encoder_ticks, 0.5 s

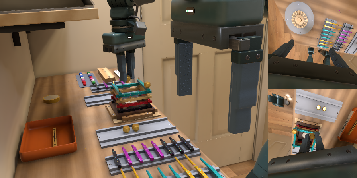R joints 99 38 -103 84 -82 83 -72, 528 -207 127, 0 0 -100, 89 45 0, 17. L joints 111 36 -110 81 -72 86 -138, 532 207 201, 0 0 -100, 0 -100 0, 110. Torso joints 366. Base. Camera 695 470 322, -25 -91 -32, -96 28 -6
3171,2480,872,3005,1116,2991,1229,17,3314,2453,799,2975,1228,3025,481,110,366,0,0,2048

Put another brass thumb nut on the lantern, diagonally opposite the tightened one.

3146,2550,899,2931,1092,3016,394,9,3314,2453,800,2975,1229,3026,481,110,366,0,0,2048
